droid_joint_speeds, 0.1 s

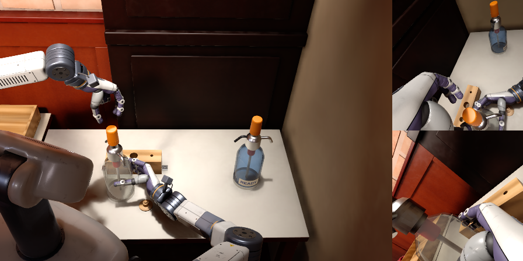R joints 58 14 -99 73 -132 -25 -77, 512 187 871, -34 94 0, 94 34 0, 89, tips 15 -8 124, 21 97 127, 4 96 126, -13 96 123, -28 104 102. L joints 121 60 -101 113 97 -69 43, 504 199 1123, -14 -12 -98, -96 27 10, 45, tips 15 -17 124, 24 -76 125, 7 -77 125, -10 -40 66, -22 -39 60. Torso joints 676. Base. Camera -170 -382 1884, 66 30 -69, 44 -90 4

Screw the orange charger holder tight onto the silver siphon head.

[0.00, 0.00, 0.01, 0.00, 0.00, 0.01, -0.01, 0.23, 0.000, 0.000, 0.000, 0.000, 0.000, 0.000, 0.000, 0.000, 0.000, 0.000, 0.000, 0.000, 0.000, 0.000, 0.000, 0.04, -0.19, -0.18, 0.39, -0.82, -0.36, 1.08, 0.53, 0.000, 0.000, 0.000, 0.000, 0.000, 0.000, 0.000, 0.000, 0.000, 0.000, 0.000, 0.000, 0.000, 0.000, 0.000, 0.000, 0.000, 0.000, 0.00]
